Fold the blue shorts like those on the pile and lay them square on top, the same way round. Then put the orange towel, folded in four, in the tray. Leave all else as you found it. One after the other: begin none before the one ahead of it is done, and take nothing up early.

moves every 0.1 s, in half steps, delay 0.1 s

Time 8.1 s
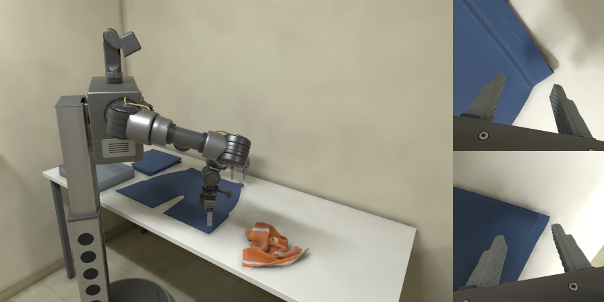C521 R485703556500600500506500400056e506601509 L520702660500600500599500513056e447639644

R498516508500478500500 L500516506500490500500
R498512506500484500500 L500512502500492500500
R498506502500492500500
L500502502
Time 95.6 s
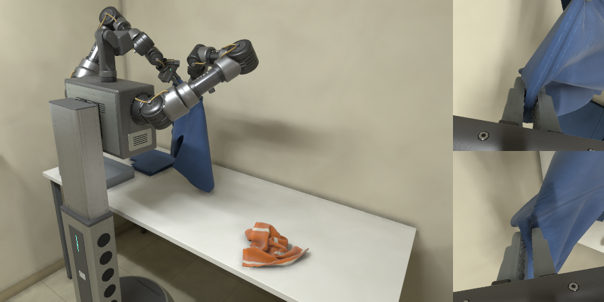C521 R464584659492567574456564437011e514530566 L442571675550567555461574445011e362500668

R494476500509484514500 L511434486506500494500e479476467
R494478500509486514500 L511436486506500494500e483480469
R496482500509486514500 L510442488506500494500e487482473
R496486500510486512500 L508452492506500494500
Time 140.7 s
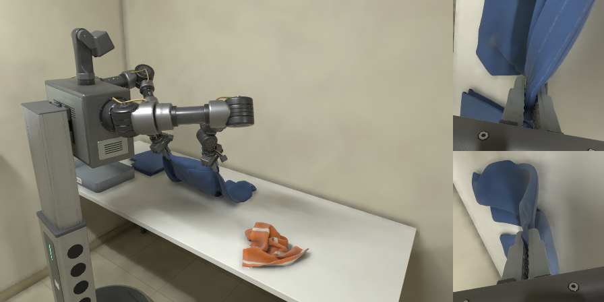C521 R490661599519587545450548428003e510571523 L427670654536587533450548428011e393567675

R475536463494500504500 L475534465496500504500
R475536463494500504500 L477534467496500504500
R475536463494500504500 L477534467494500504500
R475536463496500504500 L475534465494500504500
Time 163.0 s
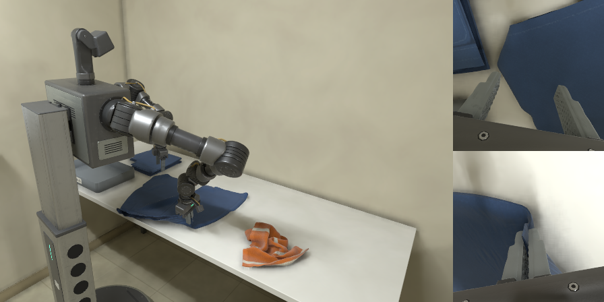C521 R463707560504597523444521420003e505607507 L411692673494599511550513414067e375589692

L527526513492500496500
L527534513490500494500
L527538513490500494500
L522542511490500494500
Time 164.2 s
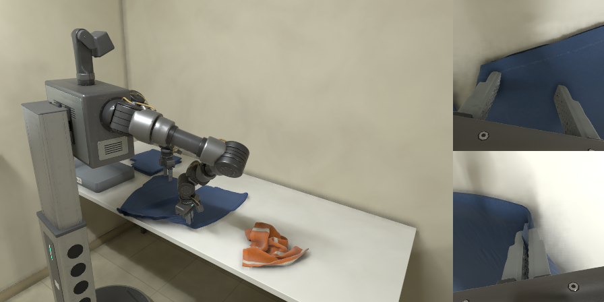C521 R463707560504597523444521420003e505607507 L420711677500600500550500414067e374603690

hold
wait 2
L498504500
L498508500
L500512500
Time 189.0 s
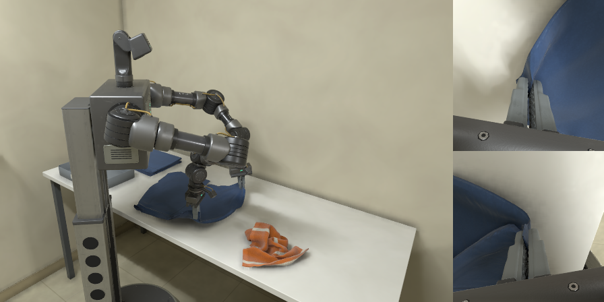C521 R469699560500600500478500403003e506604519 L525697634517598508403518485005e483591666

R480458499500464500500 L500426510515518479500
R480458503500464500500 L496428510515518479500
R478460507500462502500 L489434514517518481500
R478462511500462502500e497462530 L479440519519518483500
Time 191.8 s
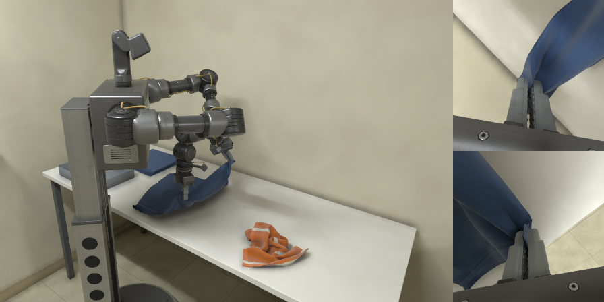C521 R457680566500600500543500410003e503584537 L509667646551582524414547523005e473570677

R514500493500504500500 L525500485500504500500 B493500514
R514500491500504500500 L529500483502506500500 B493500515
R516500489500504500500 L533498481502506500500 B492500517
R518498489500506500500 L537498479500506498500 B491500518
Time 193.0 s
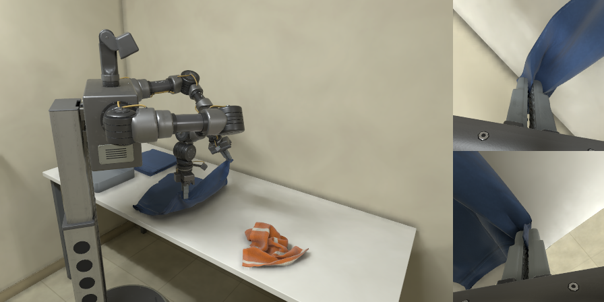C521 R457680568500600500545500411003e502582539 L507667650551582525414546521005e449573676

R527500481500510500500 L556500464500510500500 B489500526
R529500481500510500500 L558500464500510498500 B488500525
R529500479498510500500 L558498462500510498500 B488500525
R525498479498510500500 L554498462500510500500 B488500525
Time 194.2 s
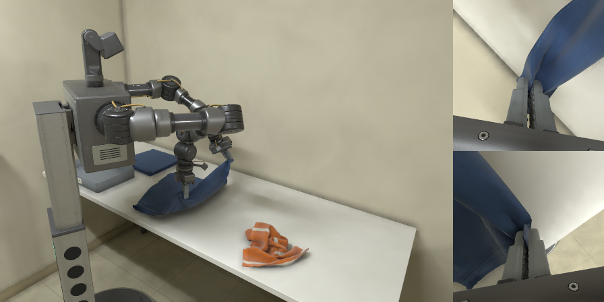C521 R458680568500600500544500410003e502581539 L508667649551582525414547521005e428578660

R519500481500508500500 L541498470500508500500 B492500517
R517502483498508500500 L537500469500508498500 B493500515
R515500485498506500500 L535500471500508498500 B494500513
R513498485500506500500 L531500475500506500500 B495500511
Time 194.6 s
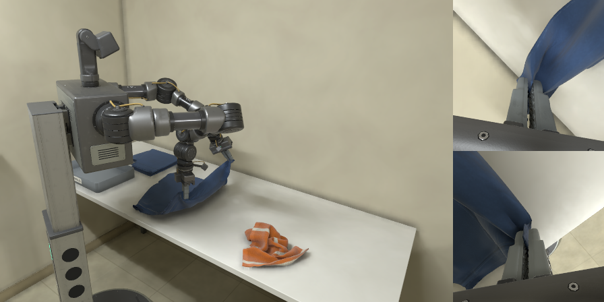C521 R458680568500600500543500410003e501580539 L509667648551582524414547522005e424580654

R511498484500506500500 L529500477500506500500 B495500510
R509500486 L525498479 B496500508
R506500488500504500500 L519498481502504498500 B497500506
R504500490 L515498485502504500500 B498500504
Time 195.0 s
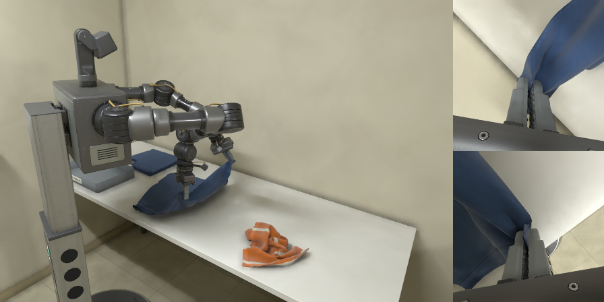C521 R458680567500600500543500410003e502580538 L510667647551582524414547523005e423582650

R504500492 L512500488500504500500 B499500503
R502500492498502500500 L508500490
L506500490
R500498496 L504500492500502500500
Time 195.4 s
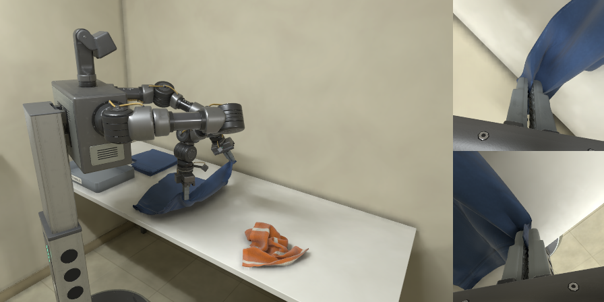C521 R458680565500600500541499409003e502580537 L512667645552582523415547524005e423583647

hold
R500498496 L502498498
R498500498
hold
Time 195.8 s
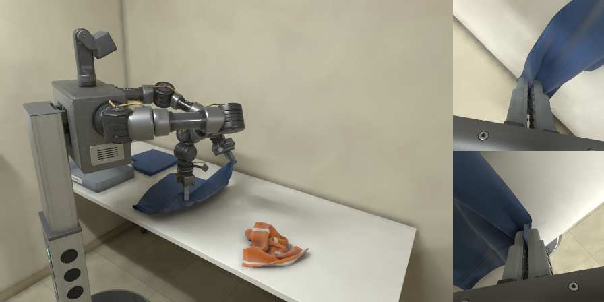C521 R459680565500600499541499409003e502580537 L512667644552583523415547525005e423583646

R498500500500500502500
hold
L498500500
hold
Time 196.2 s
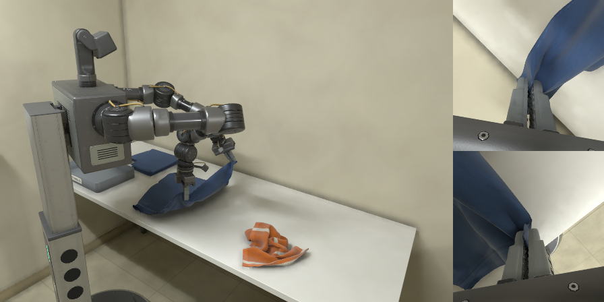C521 R459680565500600500541500409003e502580536 L512667644552583523415547525005e423583646

L500498500
hold
R500500500
hold
L500500500
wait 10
R492496502500494500500 L490494506502502500500
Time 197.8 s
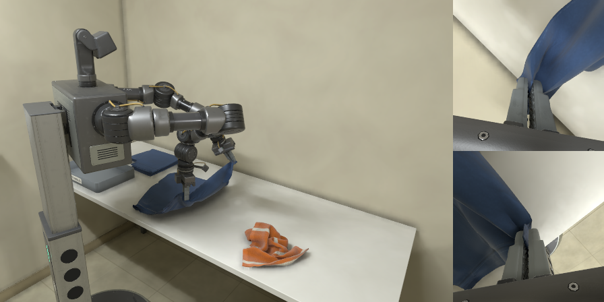C521 R459680565500600500541500409003e502580536 L512667644552583523415547525005e423583646

R484492507500488500500 L478490511504506502500
R471488513500482500500 L463484521506510502500
R463486517500476500500 L453482526508512502500
R457486518500470500500 L445482532510514504500
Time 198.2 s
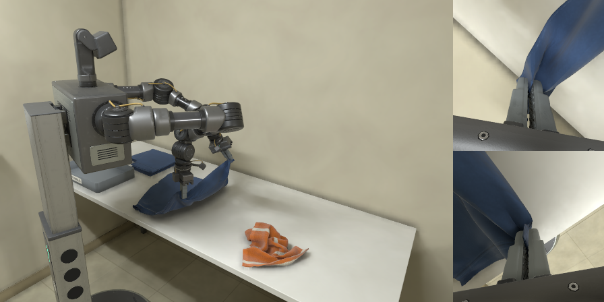C521 R454678567500600500552500414003e500579542 L506664647552582523416544531005e420578654

R455486520500466500500 L441482534512516504500
R455488518500466500500 L439484532512516504500
R457490518498466500500 L439486532512516504500e460460548
R457492520498466500500 L439490534512518506500
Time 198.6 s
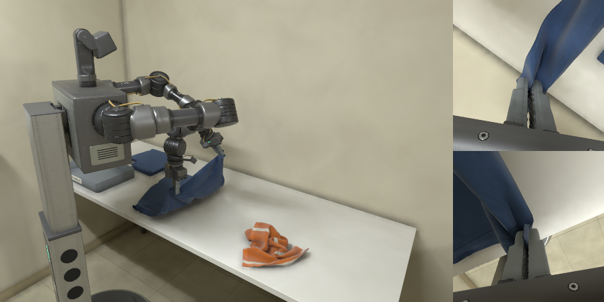C521 R446676571500600500568500427003e496578550 L495662653552582523418540542005e414573663

R457494520500466502500 L441492534512518506500
R457496520500466502500 L443494534512516504500
R459498518500466500500 L445496530512516504500
R459500518500466500500 L445500530508518504500
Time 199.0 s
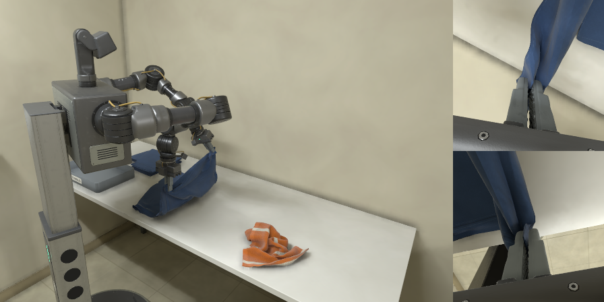C521 R437675576500600500585500448003e488578562 L482660660552582524424532556005e405566673

R457502520500466500500e462500544 L445504530506518504500e446508554
R457506520500466502500 L445508532504518504500
R457508520500466502500 L445512532502518504500
R459512520500466500500 L445516532502518506500
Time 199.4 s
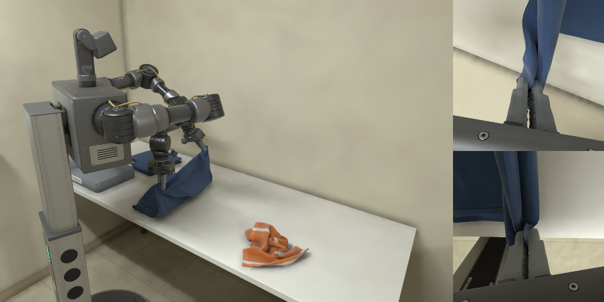C521 R429676580500600500594500467003e483579569 L472661666552583520430529565005e397567682

R459514520500466500500 L447518530504518506500e440526546
R459516518500466500500 L449522530504518504500
R461518518500466502500 L449524530502518504500
R463520519498466502500 L449526528502518504500
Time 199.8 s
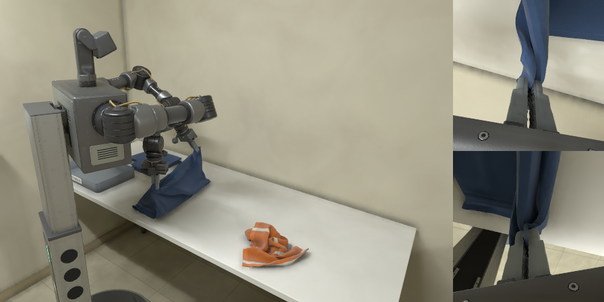C521 R421679584500600500600500491003e475582576 L462665672552584515438525574005e385571691

R463520519500466500500 L453526528504518504500e439532532
R465520517500466500500 L455528526504518504500
R467520515500466500500 L457530526502518504500
R471520513500466502500 L459530524502518504500
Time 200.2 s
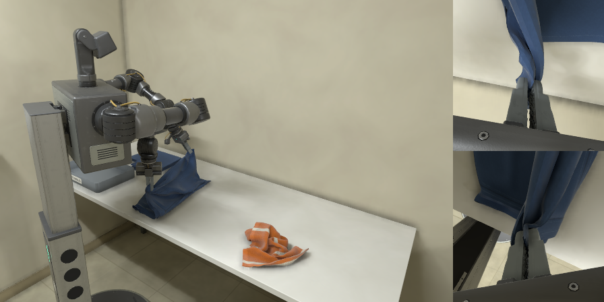C521 R414683588500600500599500515003e468586582 L452671677551586510447522582005e373576697

R473522513500466502500 L461530522500516502500
R476522511500466500500 L465530521498516498500
R476524511500466500500 L467536519498516498500e443542516
R476526511498466500500e478528509 L467540519498516496500
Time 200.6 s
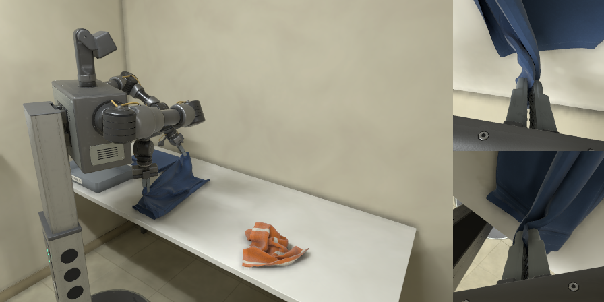C521 R409687591500600501592500538003e463590585 L444677682551586503457522587005e364580701

R478528511498466500500e484540503 L467542519498516496500
R482530509500466500500e484542501 L471544519496516496500
R484530507500466502500e482528503 L475546517496514498500
R486528505500468502500e482522503 L477546513498514498500
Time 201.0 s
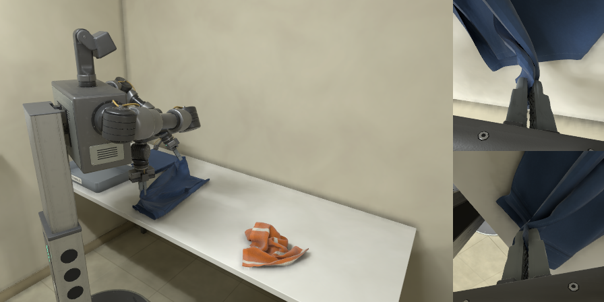C521 R404694594500600500579500562003e457598587 L437687686552585494468526591005e353589703

R486526505500472500500e488530500 L482540511498512496500
R490522504500478500500e492534496 L484534509498510496500
R494516502498484500500e496530494 L488524508500508498500e486524499
R498508500 L496512504500504500490
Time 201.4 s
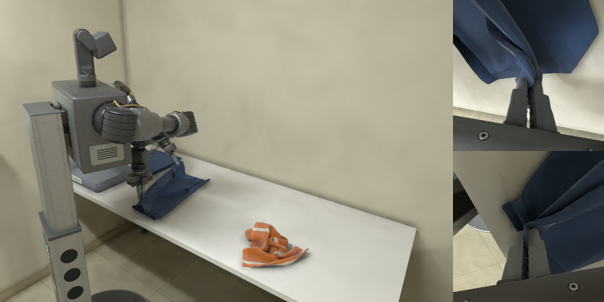C521 R401698595500600500567500574003e455603587 L434694688553584489476527593005e350594703

R500504498 L500504502
R502502498500500500500
hold
hold
R500500498
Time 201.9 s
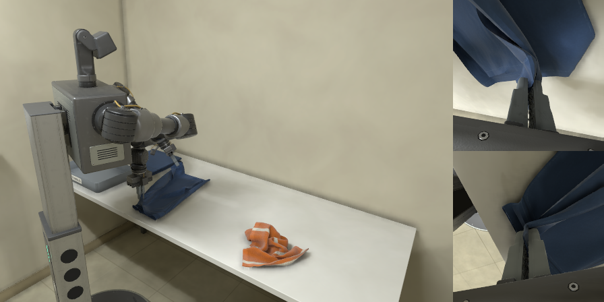C521 R401699595500600500566500575003e455604587 L434695688553584489476528593004e350595703

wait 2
R506494496500506502500 L508490496502498498500
R510488494500512502500 L514480493502494500500
R516480491500520500500 L525466487502490500500
R521474487498528500500 L531458481502488502500
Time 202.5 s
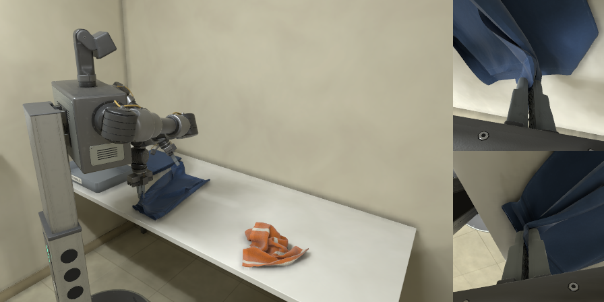C521 R402697595500600500570500571003e457603586 L435693687553584490474527593004e351594703

R525470487498532500500 L537452477502486502500
R527470487500536500500 L541450474502484502500
R529470485500536500500e526466491 L541452474502482502500
R531470483500538500500e524450495 L543452474500482502500
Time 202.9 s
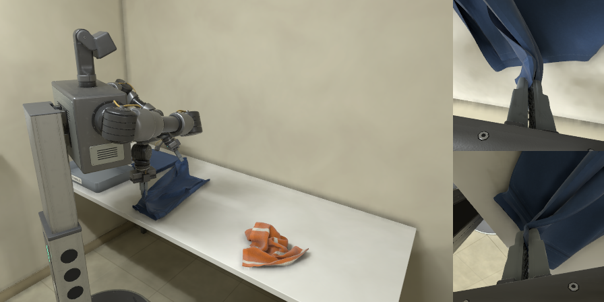C521 R407692593500600500583500556003e462600584 L442685683553585496465526590004e356590702

R531470483498538500500 L541454474500484502500
R529472483498536500500 L541458474502484502500
R531474485498536500500 L541460474502484502500
R533476483500538500500 L543462474502482502500e561470482
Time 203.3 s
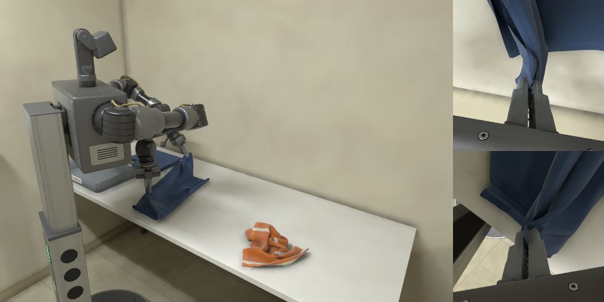C521 R413686590500600500595500532003e467592582 L450675677552585503454525585004e365585700

R533476481500538500500 L543462474500482500500e557472480
R533476483500536500500e527464483 L543464474500482498500e553476480
R531478483500536500500e521450487 L543464474500480496500
R533478481500536500500 L541464474500480494500
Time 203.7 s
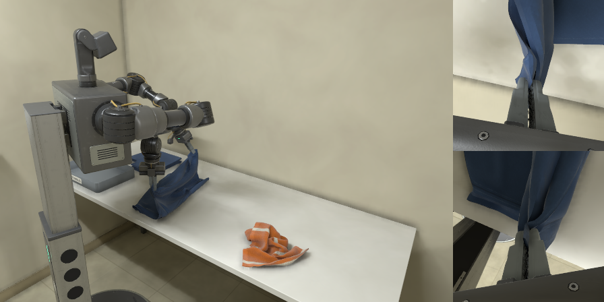C521 R419681586500600500600500506003e474587577 L459667672551585509444525579004e376580696

R535478479498536500500 L541466474500480494500
R537478479498536500500 L545468474500480496500
R537482479500536500500 L547472472498480496500
R537486479500536500500 L547476472498480496500
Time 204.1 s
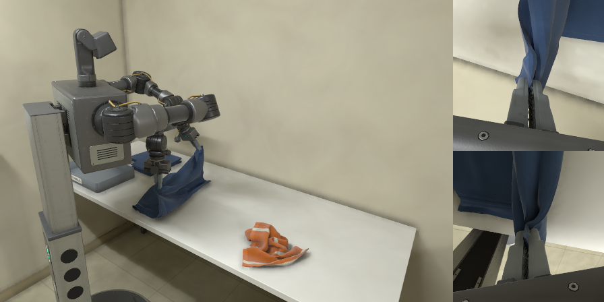C521 R427676582500600500597500477003e481579571 L469660666552583517433528569004e390576688

R537488479500538500500 L547480472500480496500
R539492480500536500500 L549486474500480496500
R539498480500534500500 L551500472496482494500
R539504478498530500500 L555512468492482494500e550514456
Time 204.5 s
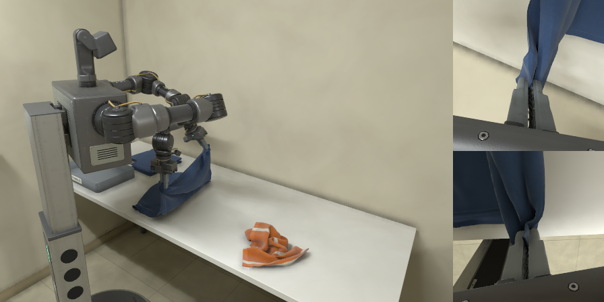C521 R434674578500600500589500455003e487577564 L478657661552582523426530560004e398575681

R537512479498526500500 L553524470490484496500
R533516481500522498500 L549528474492486496500
R527514485500518498500 L539528478494488496500
R518510489500514500500 L529522483496492496500
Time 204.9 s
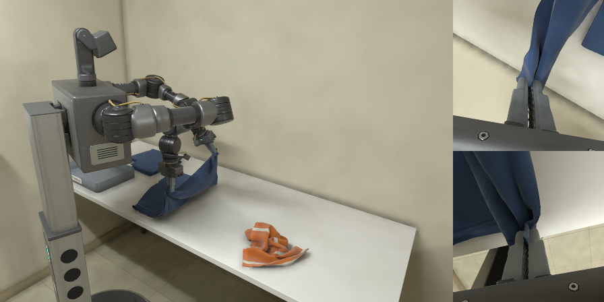C521 R442676574500600500579500438003e492579556 L489661654552582524420536549004e407579672

R508506494 L514512491
R502502498
L500498502
hold
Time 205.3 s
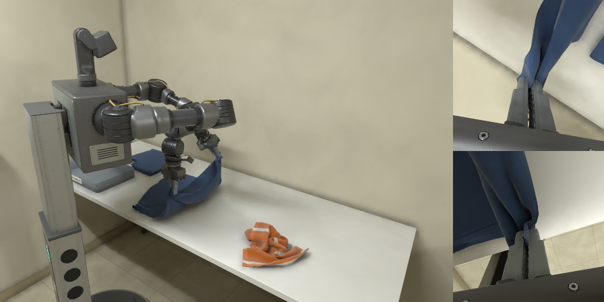C521 R445678572500600500575500434003e495580553 L493664652552582524419538546004e410583669

L500498502498498500500
hold
hold
hold
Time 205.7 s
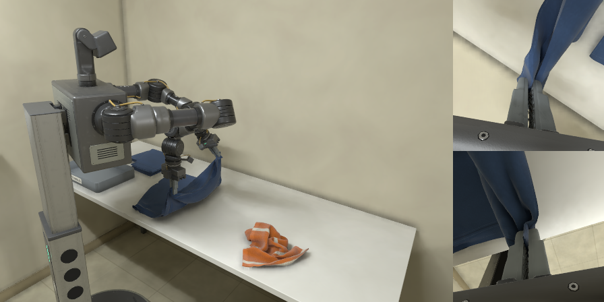C521 R445678572500600500575500434003e494580553 L493664652552582524419538545004e410583669

hold
hold
R498500500500498500500 L494484502502502500500
R496500504500494500500 L490466506502504500500
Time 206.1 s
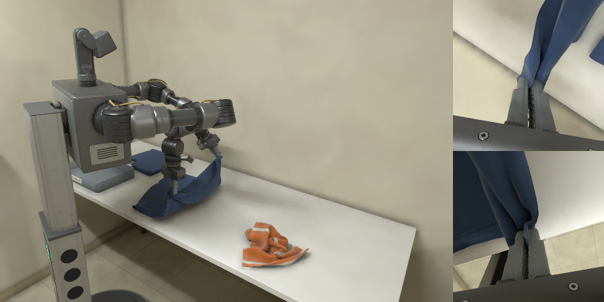C521 R444678572500600500575500434003e494580553 L492664652552582524419538545004e410583669

R490500506500490500500 L482450511504506502500
R486502509500484500500 L473448517504506502500
R480504511500478500500e485500525 L463460523506510502500
R475506515500472500500 L455482526508512504500e465472533
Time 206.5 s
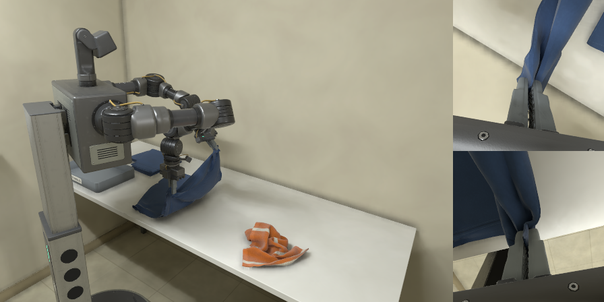C521 R443678574500600500581500441003e493581555 L488654655552582524421536549004e407576673

R471506517500468500500 L451504530510514504500
R469506517500468500500 L453514530510514504500
R473508513500472500500 L457524526508512504500
R480504511500480500500 L469522519506508504500
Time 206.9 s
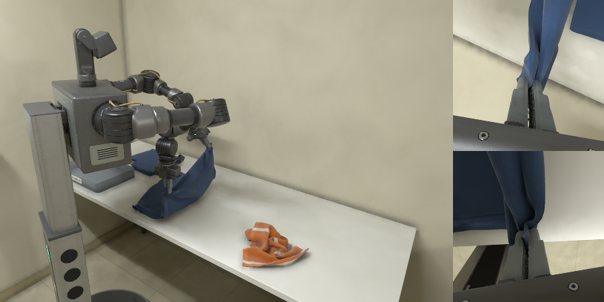C521 R436680577500600500592500462003e488582563 L478655661552582524426530560004e398574681

R490502506500488500500 L482514509
L494506504502502500500
R500500498
hold
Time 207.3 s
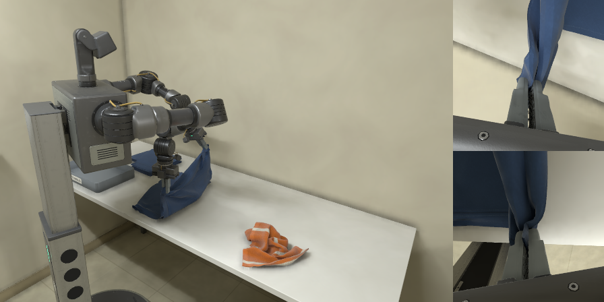C521 R435680578501600500594500467003e487583565 L475658663552582524427528562004e396575683

L500498498
hold
hold
hold
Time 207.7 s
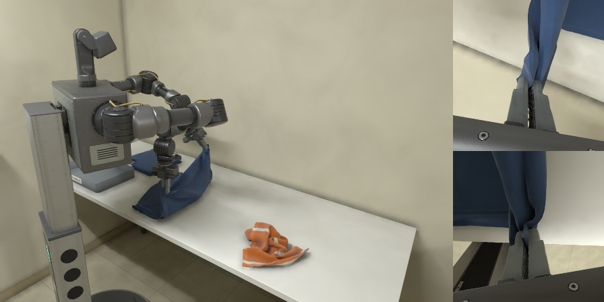C521 R435680578501600500594500466003e486583565 L475658663552582524427528562004e396575683

R496504502500494500500 L494504504500502500500
R490508506500486500500 L486510509500506502500
R482514509500478500500 L473520517500510502500
R477518513500472500500 L465526523502514502500
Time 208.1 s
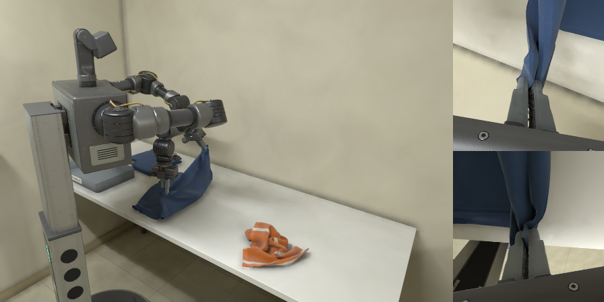C521 R433682579500600500597500475003e485584566 L473660664552582522429528565004e393576685

R473522515500466500500 L459534526502516502500
R473524517500464502500 L457538526500518502500
R471526517500462502500 L455540526500520502500
R471526517500464500500 L455542526500520500500
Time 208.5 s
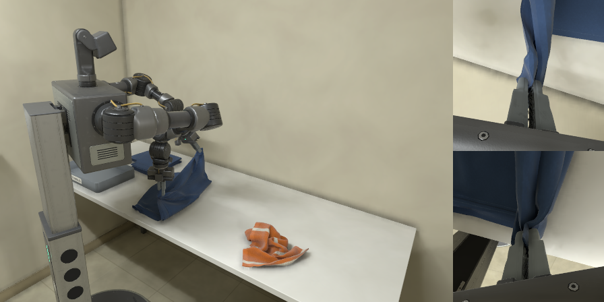C521 R428687583500600500600500500003e480590571 L464667670553583516437526573004e383581693

R471526515500464500500 L457542526500518500500
R471526515500464500500 L455546526498518500500e443522526
R471526515500464500500 L457546526498518500500
R471526515500466500500e467514525 L457548526498520502500
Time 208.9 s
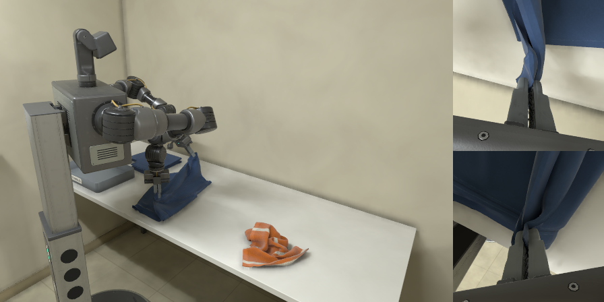C521 R423692586500600500598500522003e476593574 L456675675555583509446527580004e374585697

R471526515500466500500e467514523 L457548524498520502500
R471528515500466500500e473532513 L457550524498518500500
R473526513500468500500e480546503 L459550522500516500500
R478522511500472500500e482536503 L467542521500514500500
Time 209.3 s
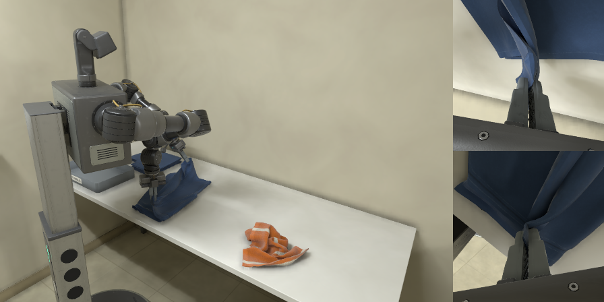C521 R416698590500600500588500547003e469600579 L447687681555584500458527586004e362591701

R482518509500476500500 L473534515500512500500
R488514506500482500500 L480524511500510500500
L488512506
R498502500
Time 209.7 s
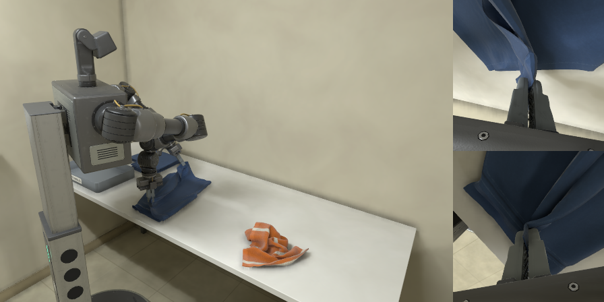C521 R414701591501600500582499558003e466603580 L443692683554584496464528589004e359594701

L502500500500500500500
L502500500
hold
hold
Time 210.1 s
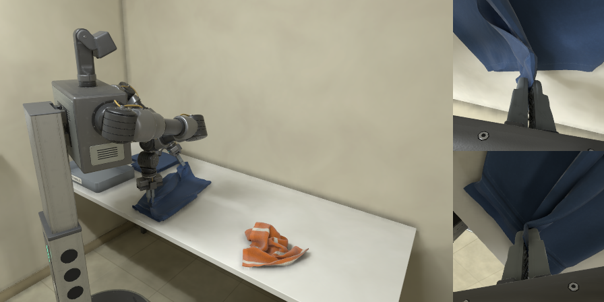C521 R414701591500600500582499558003e466603580 L443693683554584496464528589004e358594701

R492504504500492500500 L490508504500504500500
R486508507500484500500 L482518509500508498500
R478516511498474500500e480526505 L469532519498512498500
R471520515498466500500e480538501 L459540524498516496500
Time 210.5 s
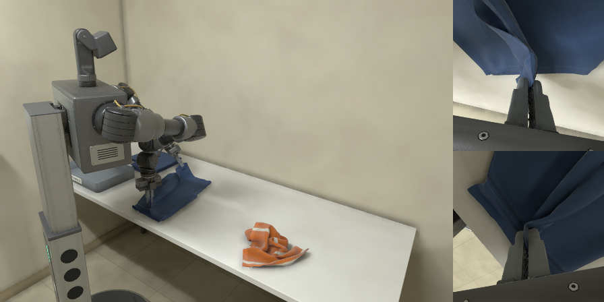C521 R411703593500600500575500566003e464606581 L439696685555584493468529590004e355596701

R469524515500462500500 L455546526498518496500e458534500
R471522515500464500500 L457546524498518496500e460534498
R475518513500470500500 L463536521498514498500e474528497
R482512509500478500500e484518501 L473524517500510498500
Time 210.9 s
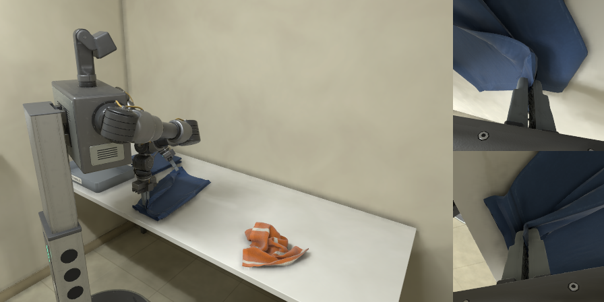C521 R406707596500600500559500581003e459610582 L432704689555582485479531593004e349602701

R490506504 L486512509500506500500
R498504500500496500500
L502500500
R500500498
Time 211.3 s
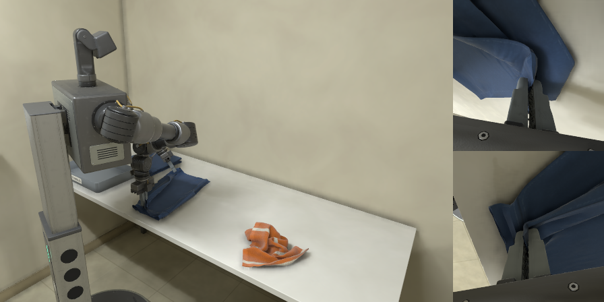C521 R404708597501600500552500585003e456612583 L429707691555582483482531593004e347604701

L500500500
hold
hold
R500500500500500500510 L500500500502500500510
